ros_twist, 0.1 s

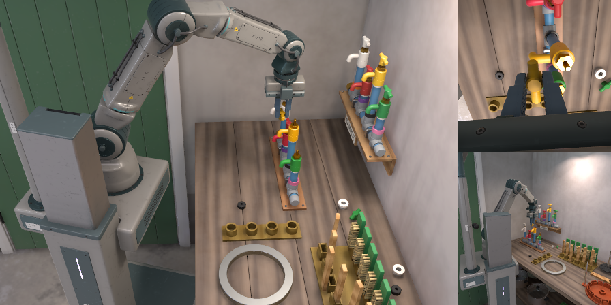R 318 -446 1040, 0 0 -100, 28 -96 0, 18. Base. Camera -893 -564 1898, 75 17 -64, 23 -97 1

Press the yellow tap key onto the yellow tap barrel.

twist: {linear: {x: 0.029, y: -0.067, z: 0.056}, angular: {x: 0.00, y: 0.00, z: 0.00}}
gripper: {position: 0.000}
cmd_vel: {linear: {x: 0.000, y: 0.000}, angular: {z: 0.00}}
